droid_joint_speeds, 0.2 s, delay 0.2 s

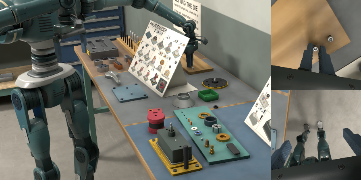R joints 106 41 -87 113 -74 97 -107, 392 -140 326, 0 0 -100, 0 -100 0, 110. L joints 69 79 -103 58 -74 59 -15, 348 660 33, 0 1 -100, 18 -98 -1, 13. Torso joints 508. Base. Camera 1685 -1108 832, -65 65 -39, 73 69 -6

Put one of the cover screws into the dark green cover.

[0.00, 0.00, 0.00, 0.00, 0.00, 0.00, 0.00, 0.00, 0.07, 0.06, 0.02, 0.07, -0.07, 0.07, 0.04, 1.00, 0.000, 0.000, 0.000, 0.00]
